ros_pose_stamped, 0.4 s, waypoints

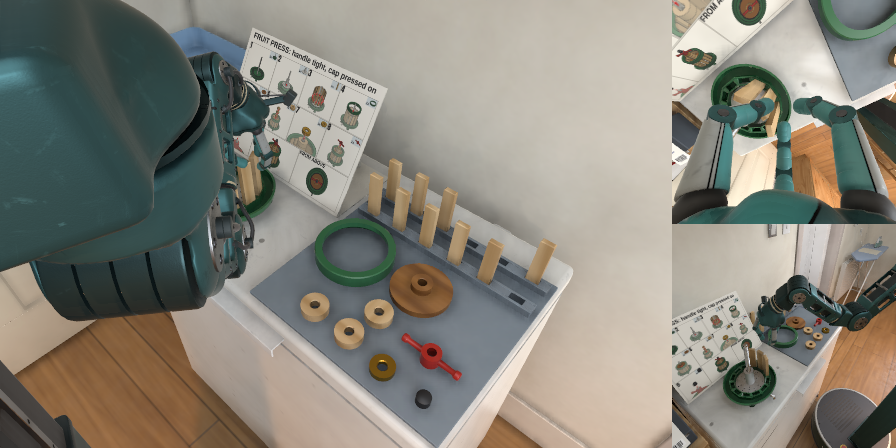R 333 483 191, 13 4 -99, -71 -69 -12, 27, tips 0 -22 153, 19 11 152, -19 11 152. Base. Camera 79 -269 789, 36 61 -71, 87 -50 1
pose: {position: {x: 0.3335, y: 0.4831, z: 0.1905}, orientation: {x: -0.918, y: 0.391, z: -0.050, w: 0.042}}
gripper: {position: 0.0272}
thumb: {thumb_x: 0.0000, thumb_y: -0.0225, thumb_z: 0.1526}
index: {index_x: 0.0187, index_y: 0.0108, index_z: 0.1522}
middle: {middle_x: -0.0188, middle_y: 0.0108, middle_z: 0.1522}
base: {forward: 0.0000, left: 0.0000, turn_left: 0.000}

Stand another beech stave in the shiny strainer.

pose: {position: {x: 0.4412, y: 0.3881, z: 0.1893}, orientation: {x: -0.860, y: 0.506, z: -0.060, w: 0.034}}
gripper: {position: 0.0277}
thumb: {thumb_x: 0.0000, thumb_y: -0.0224, thumb_z: 0.1527}
index: {index_x: 0.0184, index_y: 0.0109, index_z: 0.1521}
middle: {middle_x: -0.0194, middle_y: 0.0110, middle_z: 0.1524}
